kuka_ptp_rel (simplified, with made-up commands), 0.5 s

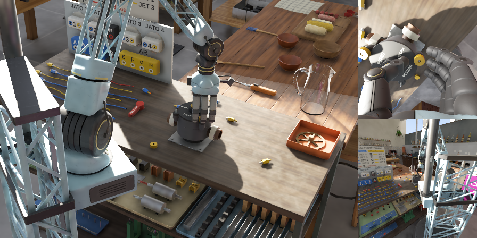R joints -39 24 -27 122 18 37 119, 569 146 979, 0 0 -100, -50 -87 0, 41, tips 0 -32 176, 30 29 178, 0 33 178, -30 29 178. Torso joints 519. Base. Camera -321 -1158 2010, 43 71 -56, 87 -50 4

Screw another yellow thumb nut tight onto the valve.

PTP_REL {A1 9.10, A2 -2.50, A3 11.22, A4 0.28, A5 -8.53, A6 -0.49, A7 -41.44}
GRIP(38.9)
SET_middle({middle_x 0.0, middle_y -0.9, middle_z 0.2})
